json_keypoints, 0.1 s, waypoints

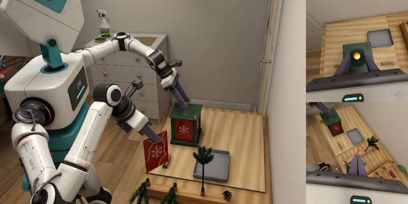R 441 -196 335, 43 34 -84, 63 -78 1, 2. L 554 230 212, 49 -10 -86, -19 -98 0, 52. Base. Camera 524 -963 924, -9 86 -50, 100 6 -7
{"right": {"points": [389.9, -236.2, 436.1, 434.2, -187.0, 335.4, 448.0, -204.1, 335.5]}, "left": {"points": [495.0, 241.9, 315.9, 547.1, 195.1, 212.1, 561.1, 265.7, 212.2]}, "base": [0.0, 0.0, 0.000]}

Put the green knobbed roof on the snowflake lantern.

{"right": {"points": [389.7, -236.2, 436.4, 434.6, -187.8, 335.7, 447.1, -203.4, 335.8]}, "left": {"points": [484.9, 245.8, 336.3, 535.9, 198.6, 232.2, 550.6, 269.0, 232.2]}, "base": [0.3, 0.0, 0.001]}
